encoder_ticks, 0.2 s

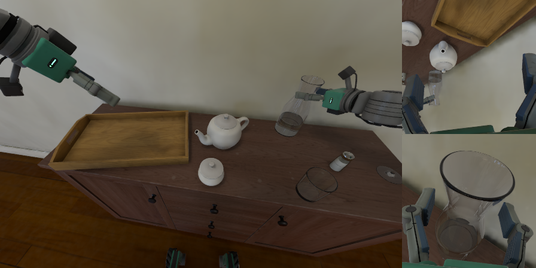R joints 105 68 61 108 15 17 81, 646 -375 84, 88 32 -34, 34 -94 0, 84. L joints 170 40 19 129 -50 -32 4, 439 251 194, 41 -34 -85, 64 77 0, 116. Torso joints 299. Base. Head 3 46. Camera 123 3 384, 70 3 -72, 5 -100 0
3239,2827,2741,3274,2221,2244,2969,84,3983,2507,2268,3512,1484,1680,2093,116,299,0,0,2048,2078,2567

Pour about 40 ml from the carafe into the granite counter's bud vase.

3209,2805,2762,3248,2202,2243,2987,84,3983,2508,2268,3512,1484,1679,2093,116,299,0,0,2048,2078,2567
